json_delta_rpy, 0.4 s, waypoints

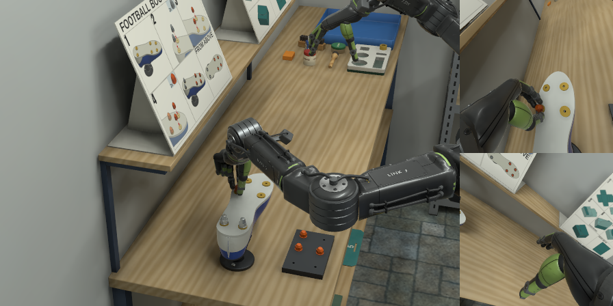R 468 -213 361, 0 0 -100, 100 0 0, 96, tips 15 -12 123, 21 106 124, 4 106 125, -13 107 122, -28 104 102. L 581 172 142, 0 1 -100, -62 78 1, 15, tips 15 -32 124, 24 -62 125, 6 -62 125, -10 -42 56, -22 -41 51. Base. Camera 21 1531 1074, 34 -80 -49, -92 -39 0

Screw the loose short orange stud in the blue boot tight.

{"right": {"position": {"x": 0.2, "y": -0.1, "z": -0.1}}, "left": {"position": {"x": -0.2, "y": -1.0, "z": 0.5}, "rotation": {"roll": -0.2, "pitch": 0.0, "yaw": 38.4}, "grip": 0.17, "thumb": {"thumb_x": 0.1, "thumb_y": 0.2, "thumb_z": 0.0}, "index": {"index_x": 0.0, "index_y": -0.6, "index_z": 0.0}, "middle": {"middle_x": 0.0, "middle_y": -0.1, "middle_z": -0.1}, "ring": {"ring_x": 0.0, "ring_y": 0.5, "ring_z": 3.0}, "little": {"little_x": 1.0, "little_y": 0.5, "little_z": 2.0}}, "base": {"forward": -0.1, "left": 0.1, "turn_left": 0.0}}
